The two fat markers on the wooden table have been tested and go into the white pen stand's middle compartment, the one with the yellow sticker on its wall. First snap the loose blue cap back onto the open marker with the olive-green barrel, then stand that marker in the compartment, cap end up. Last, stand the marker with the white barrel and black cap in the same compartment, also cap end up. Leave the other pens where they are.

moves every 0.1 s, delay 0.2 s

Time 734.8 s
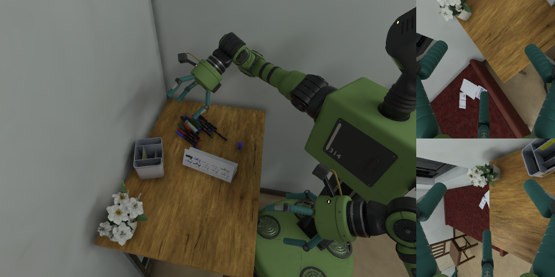C547 R479616391432555452474543586102e543626468 L541629311427559533549512586102e614637245

hold
R500499500 L500499500
R500496500e500495500 L500496500e500496500
R500490500e500490500 L500490500e500490500
R500485500e500484500 L500484500e500484500
R500479500e500479500 L500479500e500479500
R500474500e499475500 L500475500e499475500
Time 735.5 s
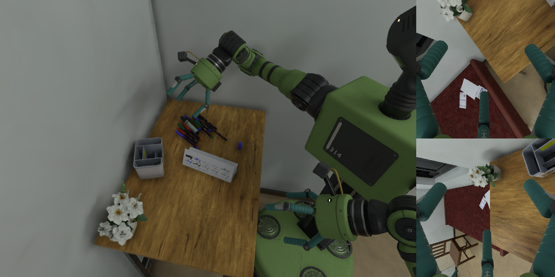C547 R479613391432555452474543586102e543624468 L541626311427559533549512586102e614634245

R500469500e497472499 L500470500e498471500
R500469500e498471499 L500469500e498471500
R500470500e499471500 L500469500e499470500
R500471500e500471500 L500470500e499471500
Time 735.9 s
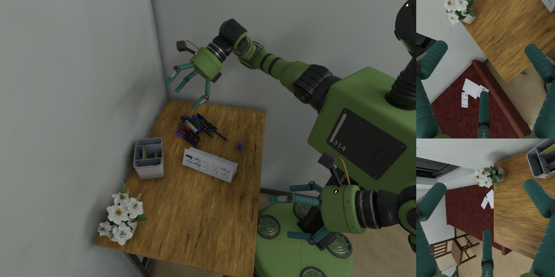C547 R479603391432555452474543586102e542615468 L541617311427559533549512586102e613625245

R500472500e500472500 L500471500e500472500
R500472500e500472500 L500472500e500472500
R500472500e500472500 L500472500e500472500
R500473500e501473500 L500474500e501473500
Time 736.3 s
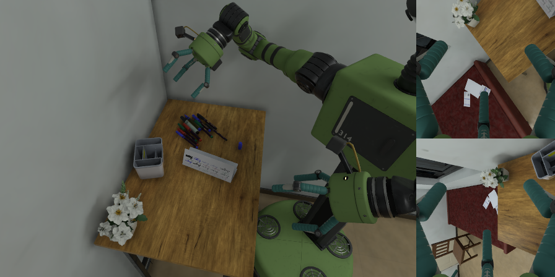C547 R479594391432555452474543586102e542605468 L541607311427559533549512586102e613615245

R500472500e501472500 L500473500e501472500
R500472500e501472500 L500473500e501472500
R500471500e500471500 L500471500e500471500
R500471500e500471500 L500471500e500471500
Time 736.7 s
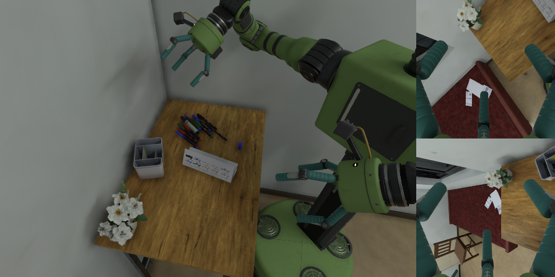C547 R479584391432555452474543586102e542596468 L541598311427560533549512586102e613606245

R500471500e500471500 L500470500e500471500
R500471500e500471500 L500471500e500471500
R500472500e500472500 L500471500e500471500
R500472500e500472500 L500472500e500472500
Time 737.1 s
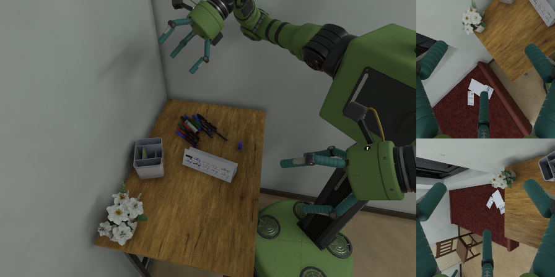C547 R479575391432555452474543586102e542586468 L541588311427560533549512586102e613596245

R500471500e500472500 L500471500e500472500
R500471500e500471500 L500471500e500471500
R500471500e500471500 L500472500e500471500
R500473500e500473500 L500473500e500473500
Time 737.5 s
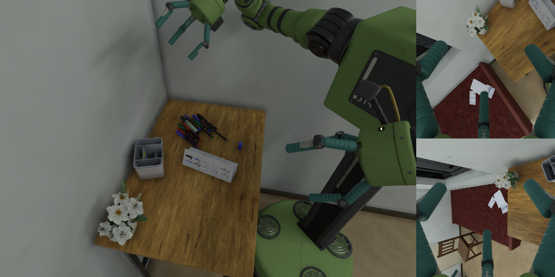C547 R479565391432555452474543586102e542577468 L541578311427560533549512586102e613587245

R500474500e500474500 L500474500e500474500
R500475500e501475500 L500475500e501475500
R500475500e501474501 L500475500e502474500
R500477500e503475501 L500478500e503476500
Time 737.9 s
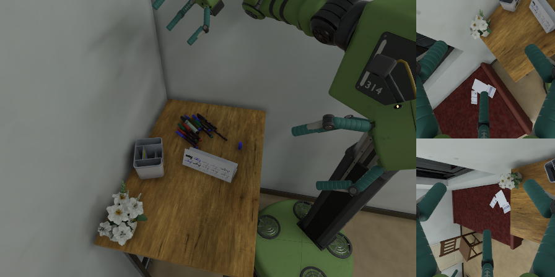C547 R479555391432555452474543586102e542568468 L541568311427560533549512586102e613578245

R500481500e503478501 L500481500e503479500
R500487500e502485501 L500487500e502485500
R500493500 L500492500
hold
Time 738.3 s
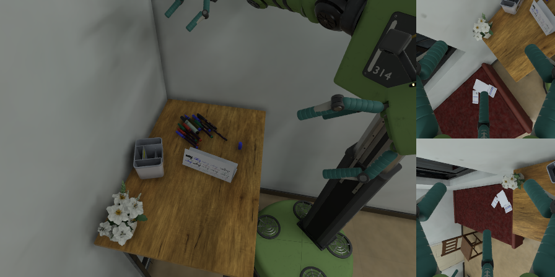C547 R479549391432555452474543586102e543560468 L541563311427559533549512586102e614570245

hold
hold
hold
hold
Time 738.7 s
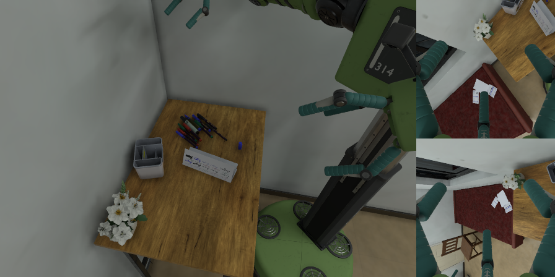C547 R479549391432555452474543586102e543559468 L541562311427560533549512586102e614570245

hold
Re497504497
Re494509495
Re492512493
Re491513492
Re491513491
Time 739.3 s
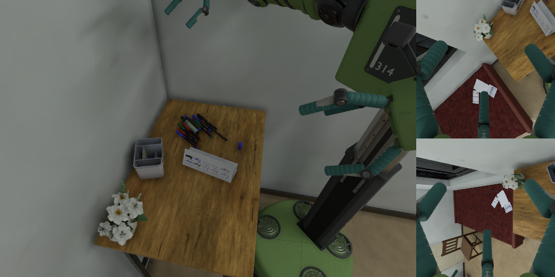C547 R479549391432555452474543586102e542562467 L541562311427559533549512586102e614570245

Re491513491
Re490514490
Re489515488
Re488515487
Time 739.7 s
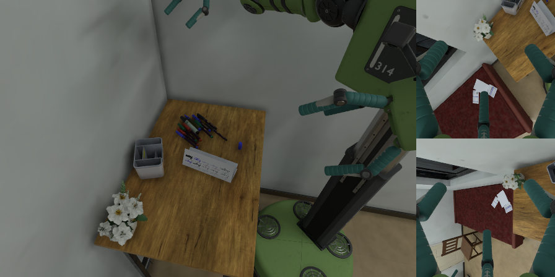C547 R479549391432555452474543586102e539566464 L541562311427559533549512586102e614570245

Re488515486
Re487516484
hold
Re493508491
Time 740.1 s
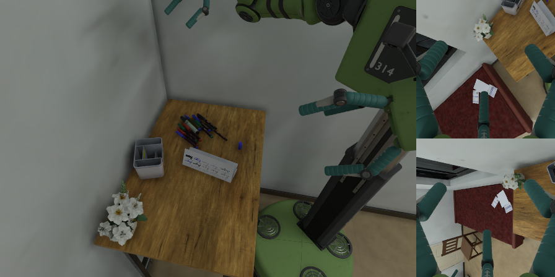C547 R479549391432555452474543586102e535571460 L541562311427560533549512586102e614570245

hold
hold
hold
R500501500500500500460 L500501500500500500460
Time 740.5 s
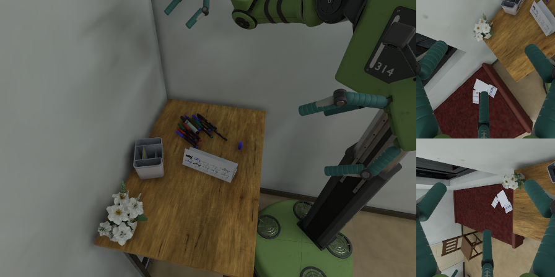C547 R479549391432555452474543586102e533573457 L541562311427560533549512586102e614570245

R499510502501503499460 L496506501501501500460
R499522505501506497460 L491513502501503499460
R497540509503510495461 L484523503502505498460
R496554512503514493500 L478531505503508497474
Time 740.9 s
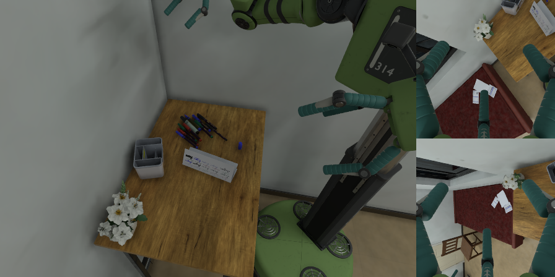C547 R479550391432556453475543587080e534575457 L540563311427559533549512586080e614571246

R495564515504517492500 L473540506504509497500
R495569516505518491500 L470544506505510497500
R496570516505518491500 L470547506506509496500
R496570516505518491500 L472548506507509495500
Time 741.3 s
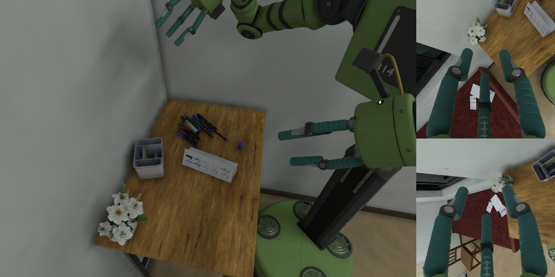C547 R478571396430564468496541591052e541585456 L532575313433560543558506581042e614579249

R497570517505518492500e525522496 L476550506508507494500
R497570518506518492500e522519496 L480552506509505493500
R499570519507516491500e520517496 L487553506511502491500
R501569521509514491500e518512498 L493553505513500489500
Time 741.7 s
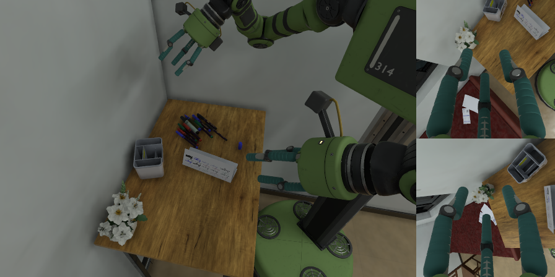C547 R476591401431571484516535592052e549593455 L524589314440560553565497576042e613586254

R503568524511511492500e518509500 L499551505514497488500
R506567526513508492500e517506502 L503548504514496487500
R509565529515505492500e516503504 L507546504513495487500
R512564531517502491500e515502504 L508544503513494487500
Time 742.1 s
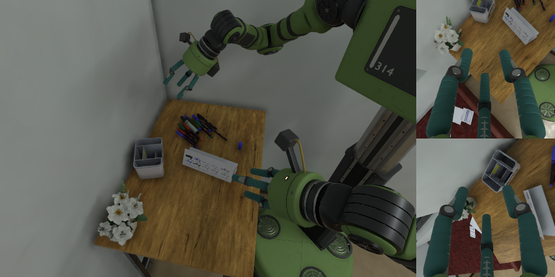C547 R476614408438578503533523591052e555596455 L521607316448558562563478574042e615594258

R513563533518500491500 L508544503513494487500
R514562534519498491500 L508543503513494487500
R514561535519498491500 L508544503513494487500
R515560535520497491500 L508544503513494487500
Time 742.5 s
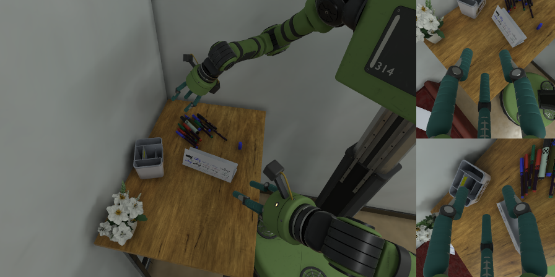C547 R480636418446582520537502593052e560597457 L524622317452556568554458573042e619600262

R515560535520497491500e504506496 L508544503514494487500
R515560535520497492500e503510492 L508543503513494487500
R514559534519497492500e502513488 L507541503513495487500
R514556533518497492500e500514485 L507538503511495488500
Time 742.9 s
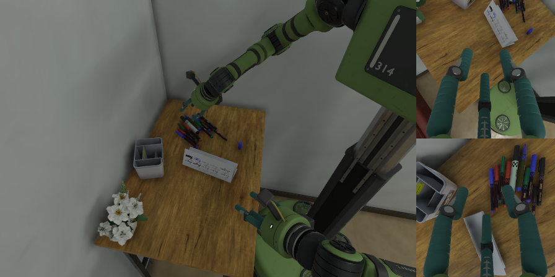C547 R484656430453580537533477592052e561598456 L526637318455551573541439568042e621605267

R512547527515498493500 L505531503510496490500
R509536521512498494500 L505524502507497493500
R505521512 L503514501504498496500
hold
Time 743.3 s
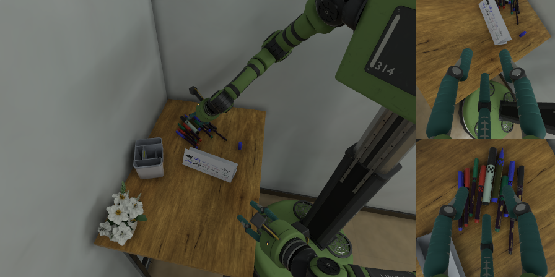C547 R488675441458575552528456586052e561602451 L528649319458547578529426560042e621608272

hold
hold
R500506501
R500512502
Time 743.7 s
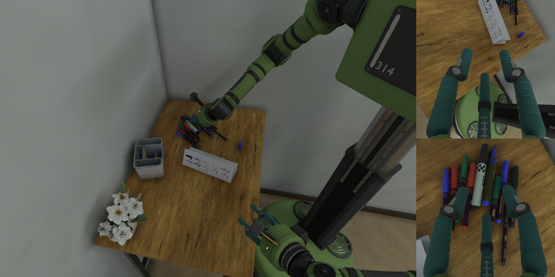C547 R489678443459573555526452584052e561603450 L529651320458546578526424559042e621609273

R499520503
R498524504
R498524504
R498520505
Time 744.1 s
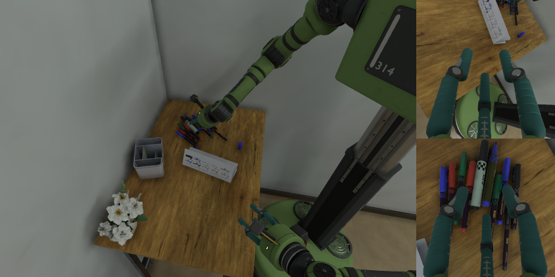C547 R489684444459573555526452584052e560605448 L529651320458546578526424559042e621609273

R494513509500500500500
R489507516
R482502525
R478500530
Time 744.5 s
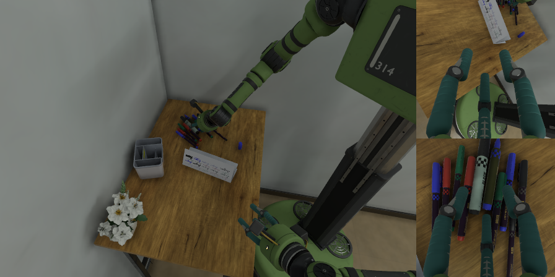C547 R487689447459573555526452584052e559606445 L529651319458546578526424559042e621609273

R478499530
R481498526
R490492515
R497484505501499499500
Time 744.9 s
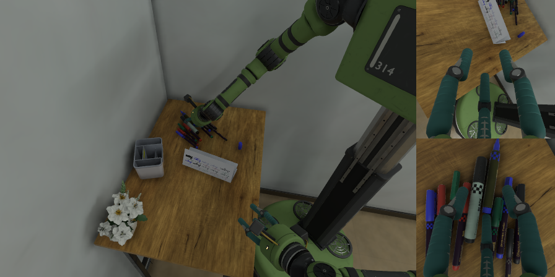C547 R480689456459573555526452584052e554604446 L529651320458546578526424559042e621609273

R500480501502496497500
R498480505505492494500
R494485511507488491500
R492490515508485489500
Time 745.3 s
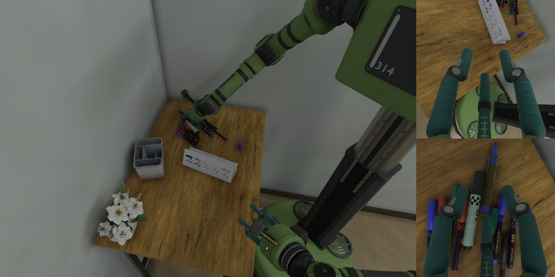C547 R479684458459573555522449584052e554601450 L529651319458546578526424559042e621609273

R491495516509484488500
R491498517509484487500
R490502516509484487500
R491505517509484488500
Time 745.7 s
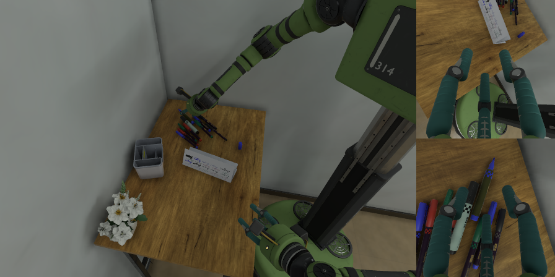C547 R476681463459573555500440580052e550596453 L529651320458546578526424559042e621609273

R490507516508484488500
R491507517508484488500
R490506516508485488500
R492506515508486489500
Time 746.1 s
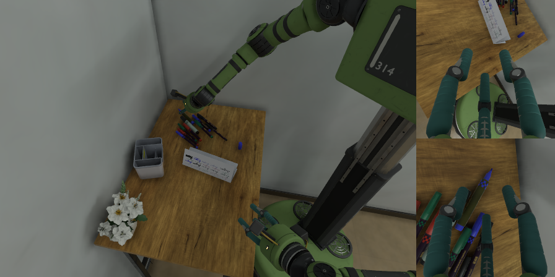C547 R473683468459573555476434571052e546595452 L529651320458546578526424559042e621609273

R493505512507488491500
R495504509505491493500
R497503505503494496500
hold
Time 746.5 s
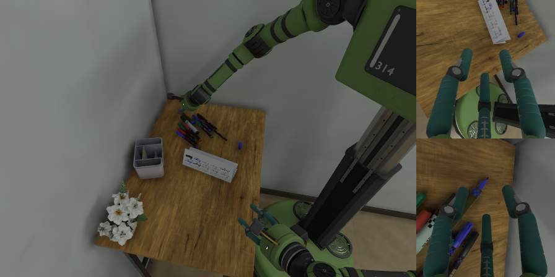C547 R470685473460573555459432560052e543595450 L529651320458546578526424559042e621609273

hold
hold
R498504501500500500481
R497509502
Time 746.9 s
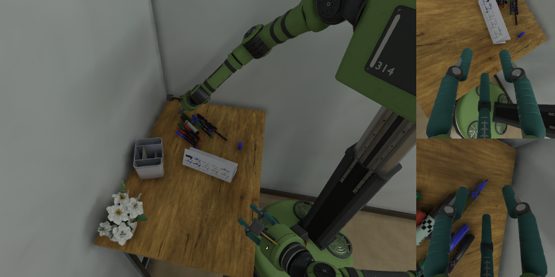C547 R470685473459573555456432558052e543595449 L529651320458546578526424559042e621609273

R496514502500499500500
R496516502
R496516502
R496514502
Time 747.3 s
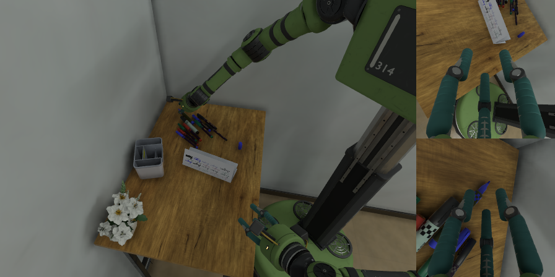C547 R469689474459573555456432558033e542598445 L529651320458546578526424559042e621609273

R498510501
R499505500
hold
hold
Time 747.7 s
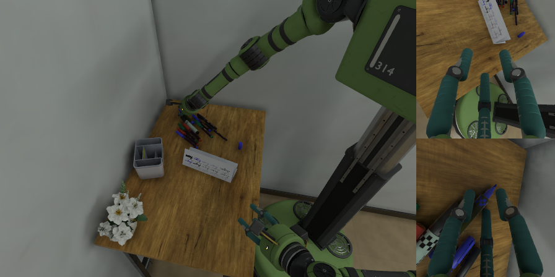C547 R468693475459573555456432558033e540601439 L529651320458546578526424559042e621609273

hold
R500500500500499500467
hold
hold
hold
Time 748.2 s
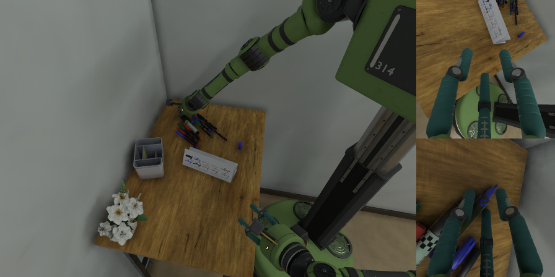C547 R468693475459573554456432558021e540601439 L529651319458546578526424559042e621609273

hold
R500498500
R500490500
R501479500
R503464496499499501500
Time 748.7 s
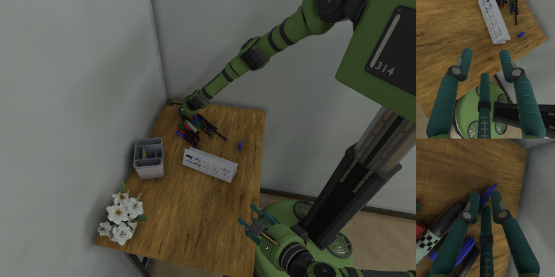C547 R468692474458573554455432558019e540600441 L529651320458546578526424559042e621609273

R505455488498497502500
R510458469497492504500
R515468451496487506500
R519479438495484508500
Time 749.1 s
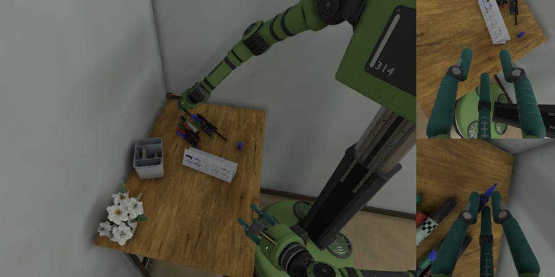C547 R469679471455573552455431557019e544589455 L529651320458546578526424559042e621609273

R520483433494483510500
R520485432494482510500
R521485431494482510500
R521486431494482510500
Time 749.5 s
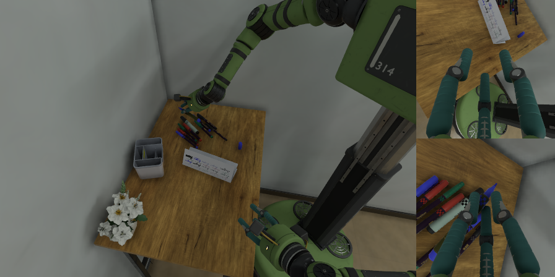C547 R476672450439570538451430552019e547583462 L529651319458546578526424559042e621609273

R521486431494482510500
R520486431494482510500
R521485431494482510500
R521485432494482510500
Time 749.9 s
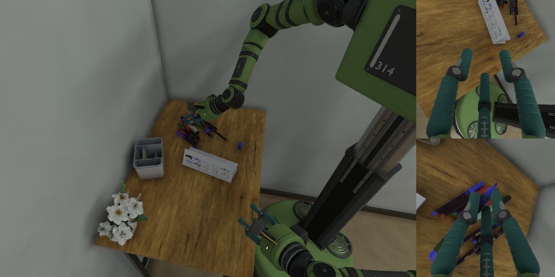C547 R483668427426564519449428547019e551584462 L529651320458546578526424559042e621609273

R521486432494482510500
R521487432494482510500
R521488431494482510500
R521489430494481510500
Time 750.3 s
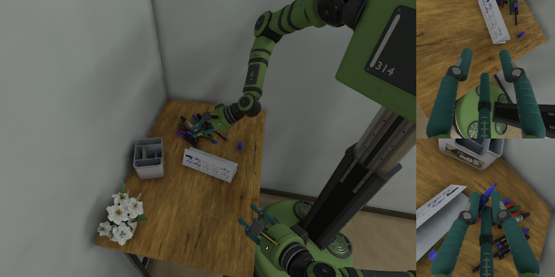C547 R490663405417556499448425541019e555590460 L529651320458546578526424559042e621609273

R522490430494481510500
R522491430494481510500
R523492431494481510500 L499500501
R523493431494481510500 L496503506
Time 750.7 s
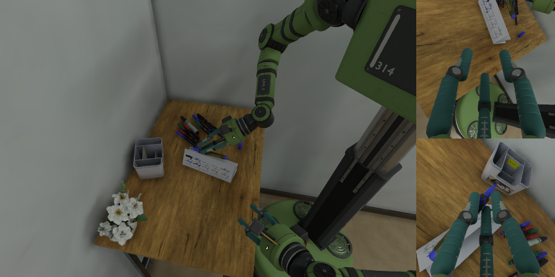C547 R498659382414546477449422535019e559599454 L529651320458546578526424559042e621609273

R523494431494481509500 L492508513
R522494432494482509500 L488514523
R521494435494483509500 L484518530
R519495445495485508500 L484518531
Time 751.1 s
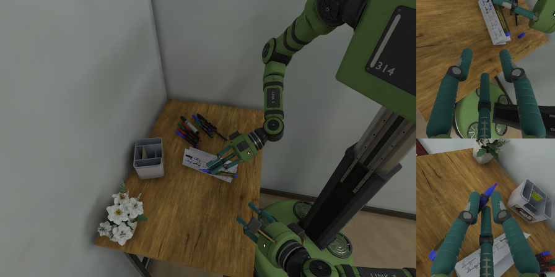C547 R506657359417534456451418530019e561607446 L527653323458546578526424559042e619610275

R515496457496488506500 L486515527500500499500
R510497474498492504500 L492510517
R505499487
R502500496
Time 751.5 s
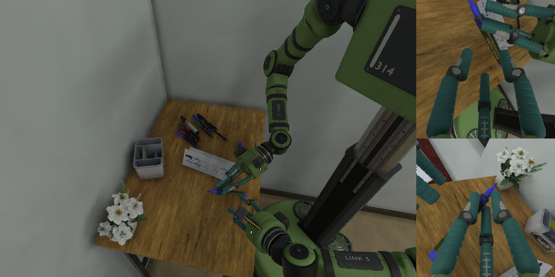C547 R511656343422525443454416528019e562612438 L522659332458546578526423559042e612611282

L500500500
hold
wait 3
L500500500
hold
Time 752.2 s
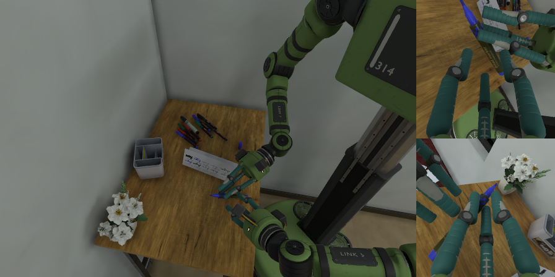C547 R512656342422524442454415527019e561612438 L522659333458546578526423559042e612611283

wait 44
L500500501
L498502505
L496505510
L493509516500499501500
L492510522
L491510524
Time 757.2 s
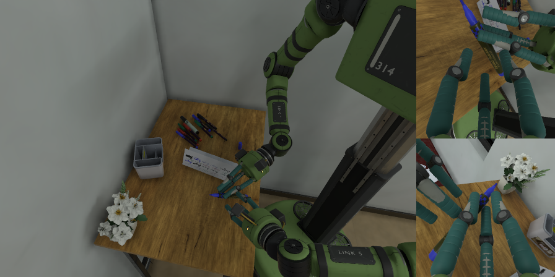C547 R511656342422524442454415527019e561612438 L521660334458546578526423559042e611611284

L492508520500499501500
L494505513
hold
hold
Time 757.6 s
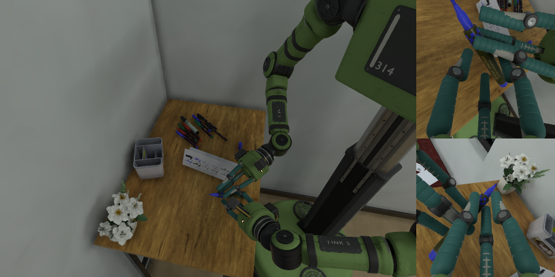C547 R511655342422524442454415527019e561612438 L519664341457546578526424559041e608612289

hold
hold
L498499503500500500460
hold
hold
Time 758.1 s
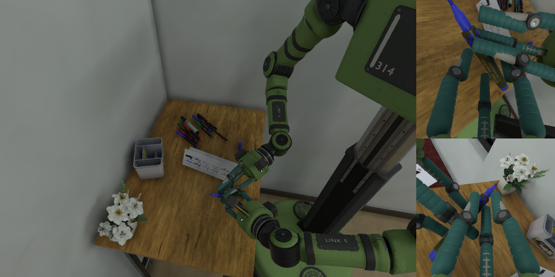C547 R512655342422524442454415527019e561612438 L518664341457545578526424559041e608612290

L500499500
hold
hold
hold
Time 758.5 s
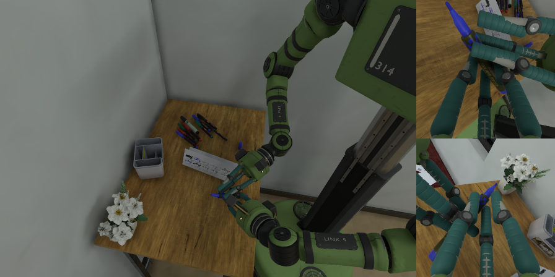C547 R512655342422524442454415527019e561612438 L518664342457545578526424559023e607612290

hold
R500500500500500500519
hold
hold
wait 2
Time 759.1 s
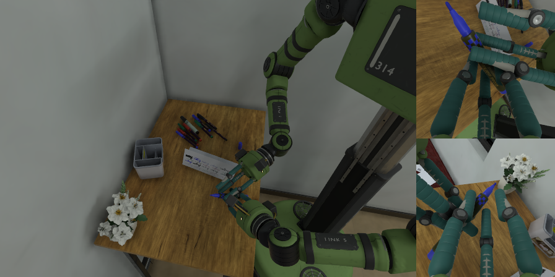C547 R512655342422524442454415527037e561612438 L518664341457545578526424559023e608612290

R506496504
R512491510500501499500
R520487522501503496500
R523485532501506493500
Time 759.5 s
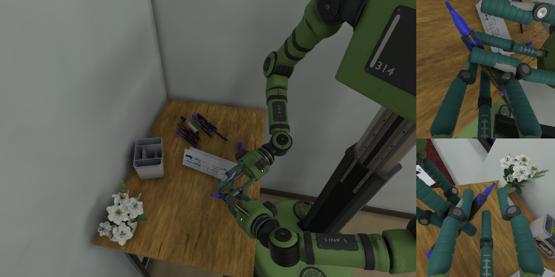C547 R513654343422524442454416527038e562611439 L518664341457545578526424559023e608612290

R519490537501509489500 L501501499499500503500
R513497537501511485500 L500501498497501506500
R509503536501513482500 L500501496494502511500
R507506536501514481500 L499501495492503515500
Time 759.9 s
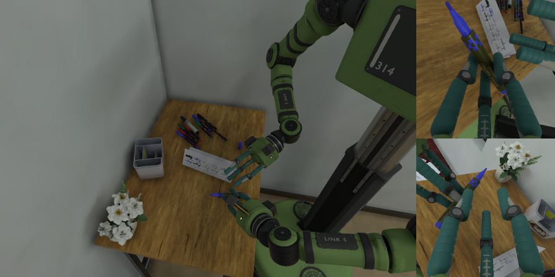C547 R520651354421534449447421530038e565606448 L518664341456545578528425560023e608613290

R507507535501514481500 L499502494491503518500
R507507535501514481500 L499502494490503520500
R508507536501514481500 L499502494490503521500
R508507536501514480500 L499502494489504521500
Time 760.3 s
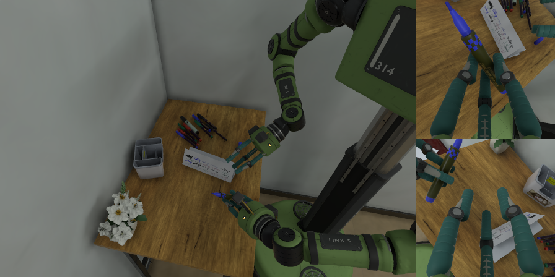C547 R522653366423552462436434538038e566601454 L518664340450544575543438565023e611614290

R508507536501514480500 L499502494489504521500
R508507535502514480500 L499502494489504521500
R508508535502514481500 L499502494490503521500
R508509535502514481500 L499501494490503521500
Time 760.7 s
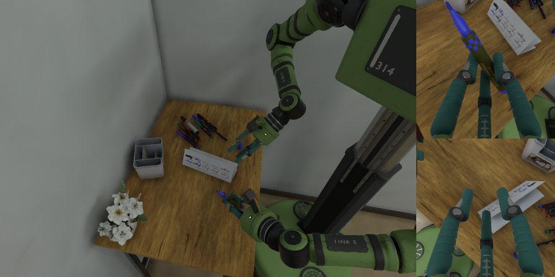C547 R524655378432569474429449548038e564595459 L517665338443540572559459570023e614616291

R509512535501513481500 L499501495490503520500
R509514535501513481500 L499501494489504520500
R509518535501514480500 L498502494489504521500
R508521535502514480500 L499502494489504521500
